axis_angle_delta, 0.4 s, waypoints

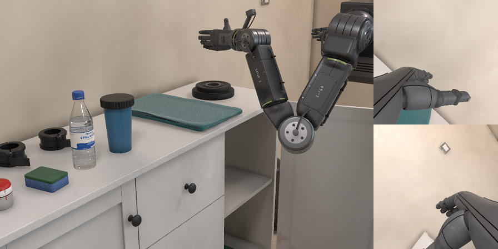R 402 -390 1103, 79 60 -10, 60 -80 -6, 81, tips 13 -10 103, 18 89 104, 3 90 105, -11 90 102, -24 88 86. L 477 217 1167, 54 -83 -9, -84 -55 2, 69, tips 54 -22 100, 20 -102 98, 3 -104 103, -11 -98 99, -25 -89 85. Camera -358 1491 1384, 58 -75 -32, -80 -60 -2

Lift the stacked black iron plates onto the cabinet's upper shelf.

right position: 0.0 0.0 0.0; rotation: -0.07 -0.98 -0.20 0.1
left position: 0.0 0.0 0.0; rotation: -0.35 -0.93 -0.07 0.1; gripper: 2.5; thumb: -0.5 -6.3 -3.6; index: 0.3 -1.8 -1.6; middle: 0.0 -2.4 -1.7; ring: -0.4 -2.3 -1.7; little: -0.9 -1.3 -1.3
